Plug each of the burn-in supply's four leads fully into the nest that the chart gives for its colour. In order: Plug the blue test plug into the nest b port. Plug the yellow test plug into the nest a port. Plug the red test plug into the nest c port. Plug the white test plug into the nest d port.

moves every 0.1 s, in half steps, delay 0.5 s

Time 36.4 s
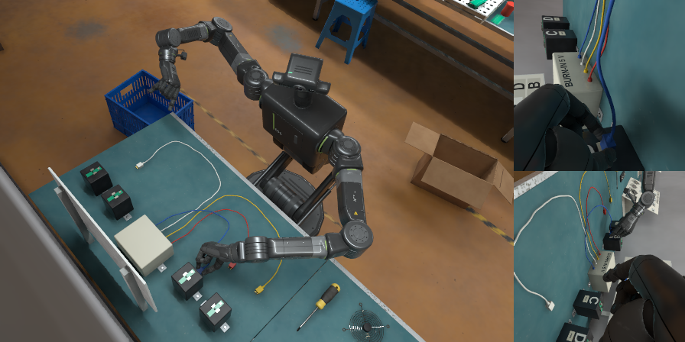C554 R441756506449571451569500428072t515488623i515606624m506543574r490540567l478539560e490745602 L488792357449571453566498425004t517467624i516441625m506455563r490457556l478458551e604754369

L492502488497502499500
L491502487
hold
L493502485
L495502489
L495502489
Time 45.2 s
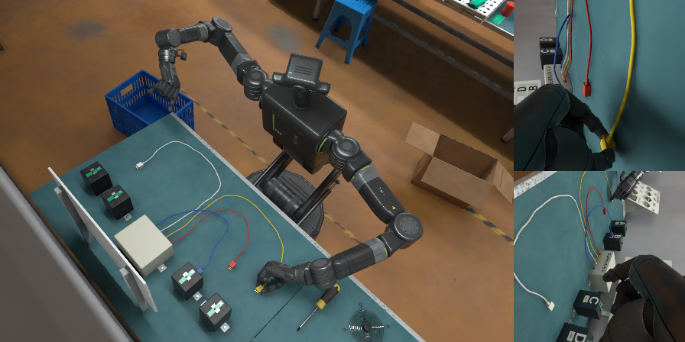C554 R441756506449571451569500428072t515488623i515606624m506543574r490540567l478539560e490745602 L538798345444571456562500422004t515467624i517439626m507456566r490459558l479460553e647754378

L449472488498492501500
L462478489498494501500t502485496m500499500r499499499
L475486495500496500500
hold
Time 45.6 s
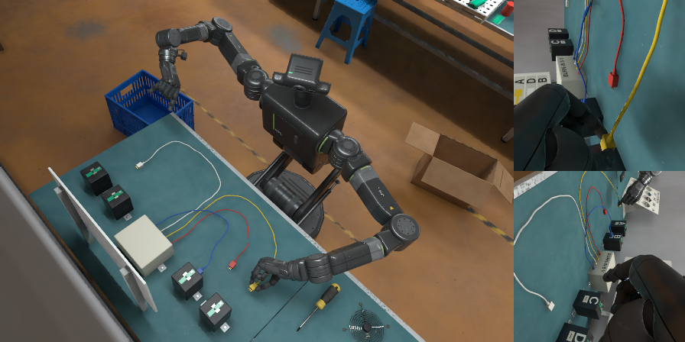C554 R441756506449571451569500428072t515488623i515606624m506543574r490540567l478539560e490745602 L527786343447571453566500425004t515467624i517439626m507456564r490459557l478459551e638753374

L500498500498498501500
L503498501
hold
hold
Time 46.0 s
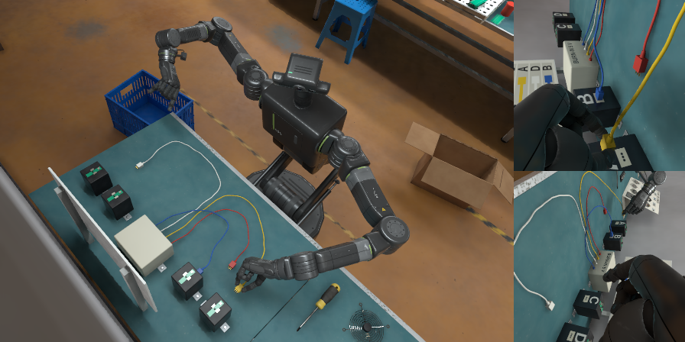C554 R441756506449571451569500428072t515488623i515606624m506543574r490540567l478539560e490745602 L519782341449571451570500428005t515467625i517439626m507455563r490457556l478458551e630750372

L499514498503500501500
L498530497505498504500t503485495
L497542492505498504500
L495540489505498504500
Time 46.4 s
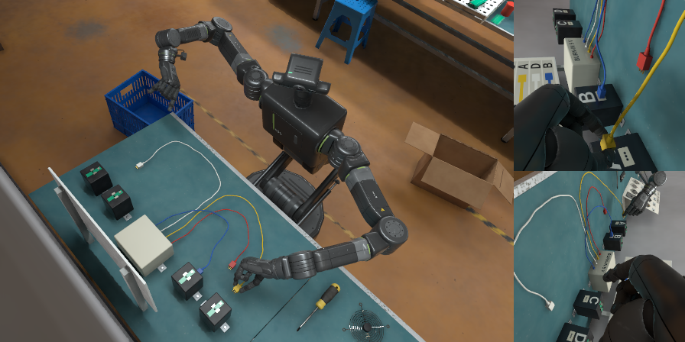C554 R441756506449571451569500428072t515488623i515606624m506543574r490540567l478539560e490745602 L518782341449570450570500429005t515467625i517439626m507455563r489457556l478458551e630750372

L490530488505498504500
L488518489
L490508488
L491502489501500502500
hold
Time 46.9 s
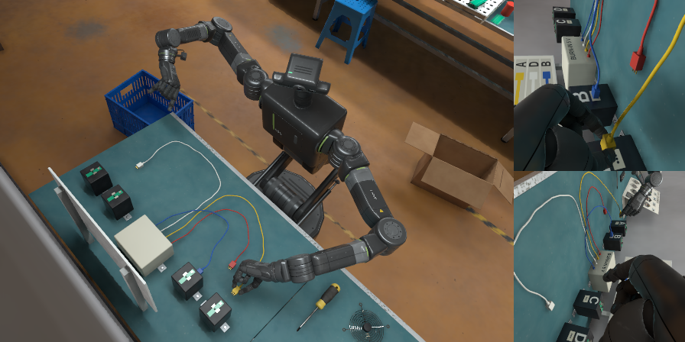C554 R441756506449571451569500428072t515488623i515606624m506543574r490540567l478539560e490745602 L518788339449571452571503430005t516467625i517439626m507455563r489457556l478458551e629754371

L499498498
hold
hold
hold
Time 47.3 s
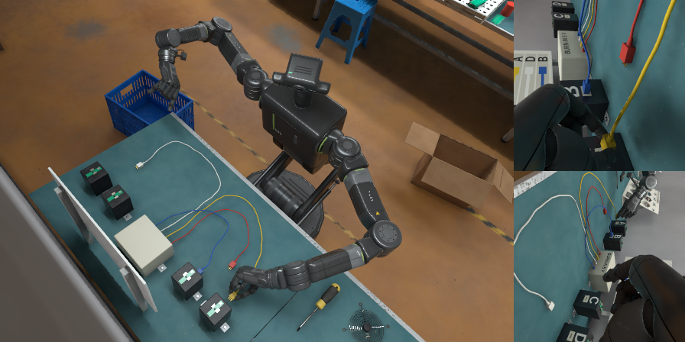C554 R440756506449571451569500428072t515488623i515606624m506543574r490540567l478539560e490745602 L515792337448571453571506430005t516467625i517439626m507455563r489457556l478458551e626756371

hold
hold
L504496502
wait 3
L497498495499500498500
L494500490497502499500e485494495
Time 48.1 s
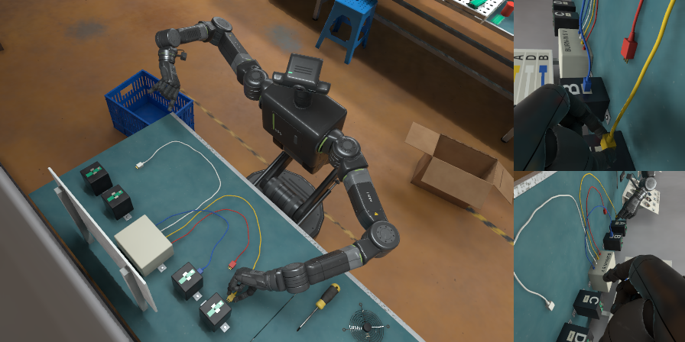C554 R440756506449571451569500428072t515488623i515606624m506543574r490540567l478539560e490745602 L515792336448571453571506430005t516467625i517439626m507455563r489457556l478458551e626756371

L492498491497502499500
L496498493
L497496495
L498498497
L498498497
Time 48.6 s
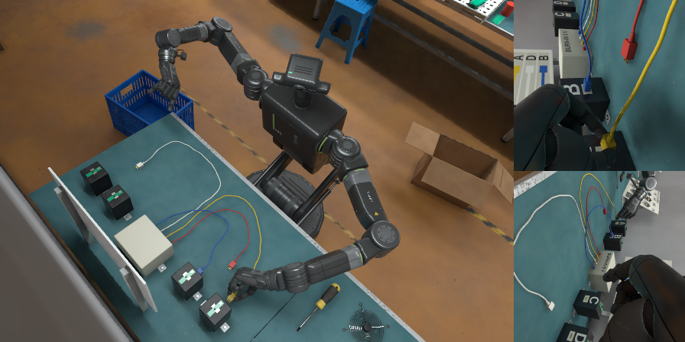C554 R441756506449571451569500428072t515488623i515606624m506543574r490540567l478539560e490745602 L514792336448571453571506430005t516467625i517439626m507455563r489457556l478458551e625755370

L498498497
L498498497
L498498497
L498498494
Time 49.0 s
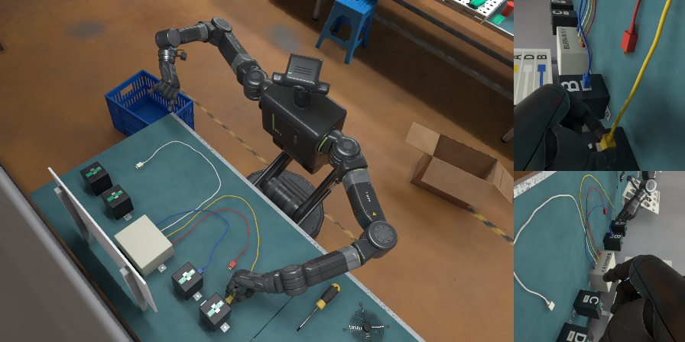C554 R440756506449571451569500428072t515488623i515606624m506543574r490540567l478539560e490745602 L513792334448571452571505430005t516467625i517439626m507455563r489457556l478458551e623755370

L498500494
L497500492
L497500492
hold
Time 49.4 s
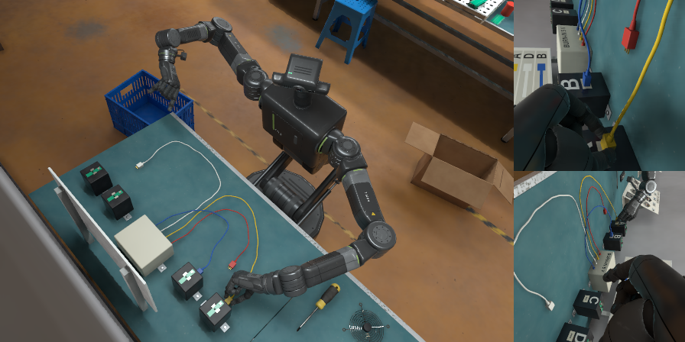C554 R441756506449571451569500428072t515488623i515606624m506543574r490540567l478539560e490745602 L512792334448571453571505429005t516467624i517439626m507455563r489457556l478458551e622755370

hold
Lt502483494i502519492
L497500492499500498500t503473489i504529487m500501501r500500501l501500501
L497500492497502499500t504469485i506533483
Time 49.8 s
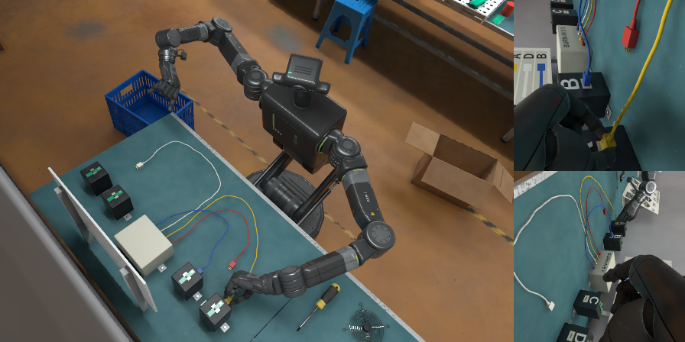C554 R441756506449571451569500428072t515488623i515606624m506543574r490540567l478539560e490745602 L512792333448571453570505429004t517466624i517439626m507455563r489457556l478458551e622755370

L498500489497502499500t504468485r500499500
L498500489497502499500m500499499l500500499
L497500488497502499500t503470486
hold
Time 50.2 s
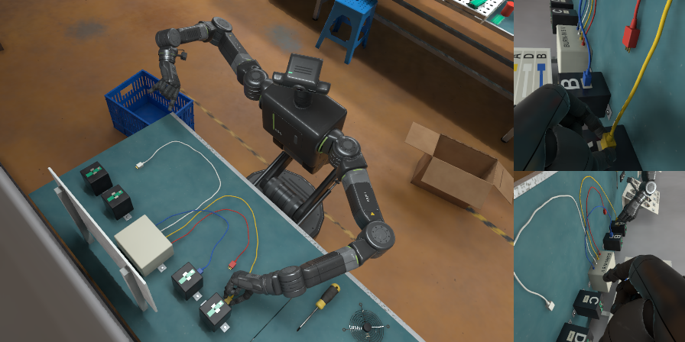C554 R441756506449571451569500428072t515488623i515606624m506543574r490540567l478539560e490745602 L512792333448571453570504429004t517466624i516439626m507455563r490457556l478458551e621755370

L496502486500500500500
L494502487500500500500
hold
hold
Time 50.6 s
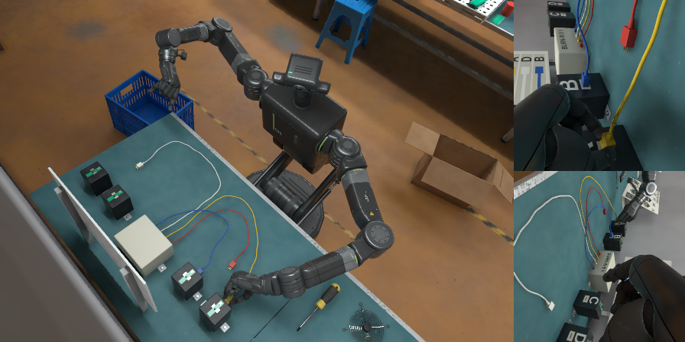C554 R441756506449571451569500428072t515488623i515606624m506543574r490540567l478539560e490745602 L512792333447571453568502427003t517465624i515439625m507455563r490457556l478458551e621755370

L496504486497502499500
L496504486496504498500
L495504484496506498500t501470486
L494504483496506498500
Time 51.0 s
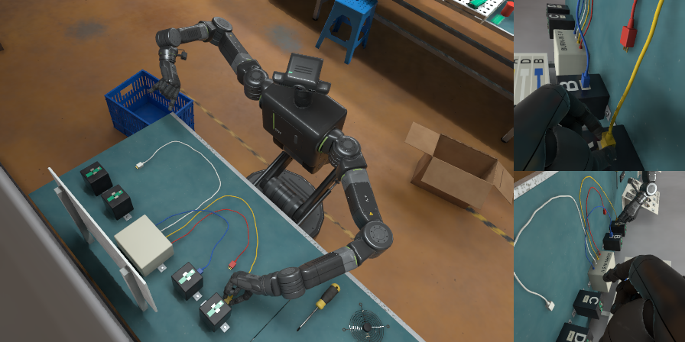C554 R441756506449571451569500428072t515488623i515606624m506543574r490540567l478539560e490745602 L511792333447571454568502426003t518465624i515439625m507455563r490457556l478458551e620755370

L492504484
L492504484t499471487i507534483
L492504484498498501500
hold
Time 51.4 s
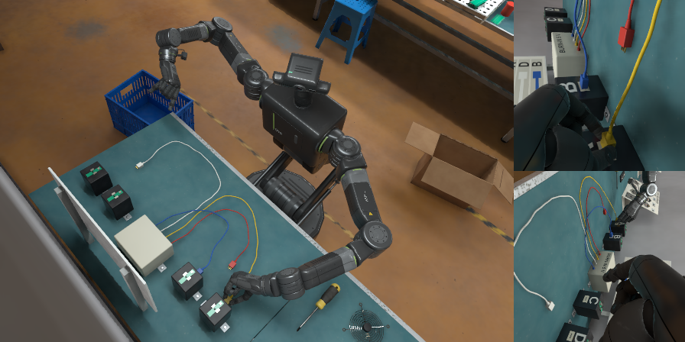C554 R441756506449571451569500428072t515488623i515606624m506543574r490540567l478539560e490745602 L511792333447571454565500424003t519465624i515439625m507455563r490457556l478458551e619755369

L493504485
L495502489
hold
L494502487499496503500
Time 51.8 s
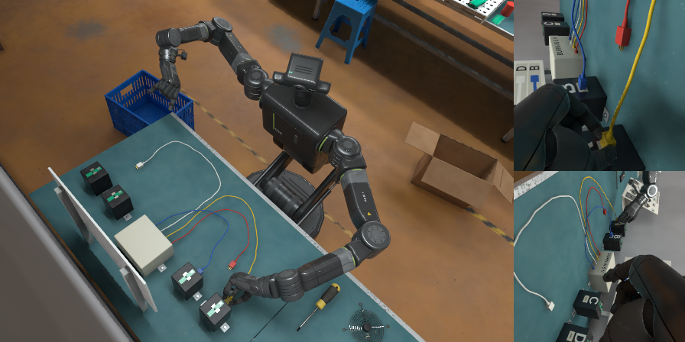C554 R441756506449571451569500428072t515488623i515606624m506543574r490540567l478539560e490745602 L511792332447571455564499423003t518465624i515439626m507455563r490457556l478458551e617755369

hold
L495502489501494502500
L497500492
L500500496499496503500
L502498499499496503500
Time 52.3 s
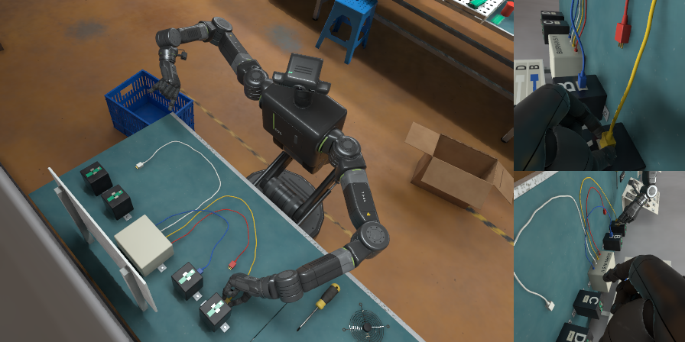C554 R441756506449571451569500428072t515488623i515606624m506543574r490540567l478539560e490745602 L510792332447571455564499423003t517465624i515439626m507455563r490457556l478458551e617756369

L503498501502496503500
L504496502
L504496502501498502500
Lt501470486i507534482
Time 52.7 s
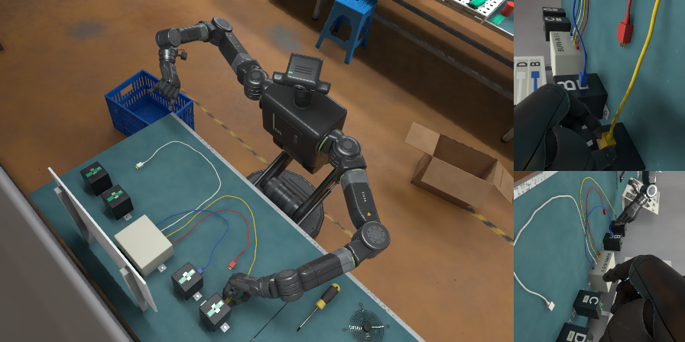C554 R441756506449571451569500428072t515488623i515606624m506543574r490540567l478539560e490745602 L511792332447571454566500425003t517465624i516439626m507455563r490457556l478458551e618756369

L504496502
hold
hold
R514502484t500503501i500498501 L503496501t500477491i505527488
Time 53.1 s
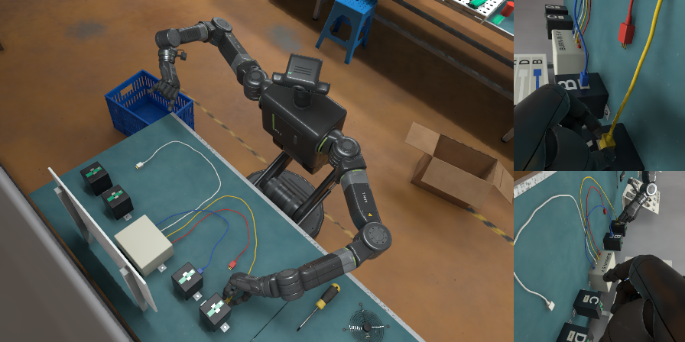C554 R440756506449571451569500428072t515488623i515606624m506543574r490540567l478539560e490745602 L511792332447571454567502426004t516466624i515439626m507455563r490457556l478458551e619756369

R525508465t500508502i500492502 Lt500492498i502510497
R539516442t500511501i500488501 Lt500501500i500499500
R548520426t500512500i500489500 L503496501t500501500
R555524415t500510500i500493499 L506490506t500501500i500499500
R559526407t500510500i500492500 L512482511t500502500i500499500
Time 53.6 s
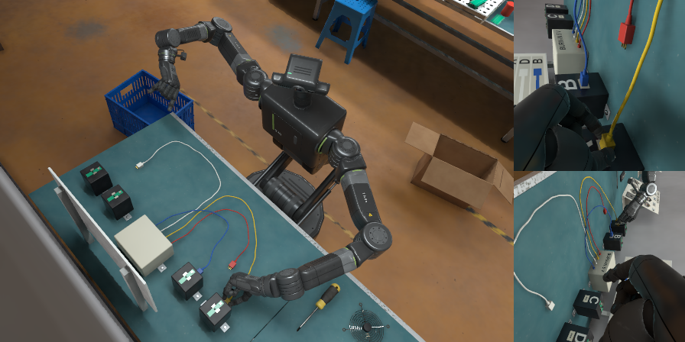C554 R441756505449571451569500428071t515488623i515605624m506543574r490540567l478539560e490745602 L511792332447571453567502426004t515466624i516439626m507455563r490457556l478458551e620756369

R561526406t500512500i500488500 L525468520t500506499i499495499m500500502r500501501l500501501
R561526406t500511500i500489500 L539456527t500507500m500499504r500500503
R561526406t500510500i500490500 L562448537m500501505r500501504l501502505e567474516
R561526406t500509500i500490500 L582446542m499502507r500501503l501501504
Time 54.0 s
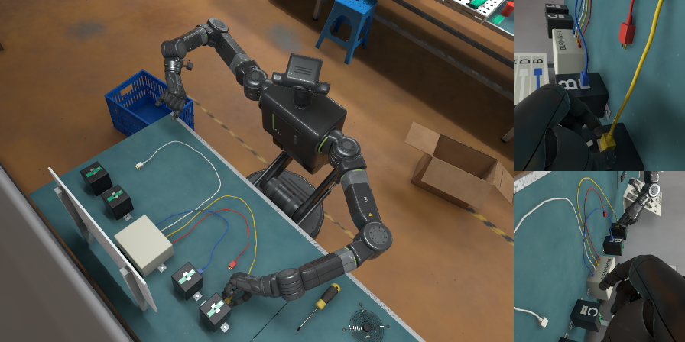C554 R450761491449571451569500428049t515503624i515590625m506543574r490540567l478539560e484745598 L511792333447571453567502426007t515468624i516436626m507455563r490457556l478458551e620756370

R563524405t500509500i500494500 L596450545r500502506l501502504
R563524405t500503500i500495500e428536377 L600456545m500499503l501501504
R563522405i500498500 L602460544m500500502r500502503l500500504
R561522406t500505498i500492498r500500499l501500499 L604458543500498500500m500500502r500500502l500500502
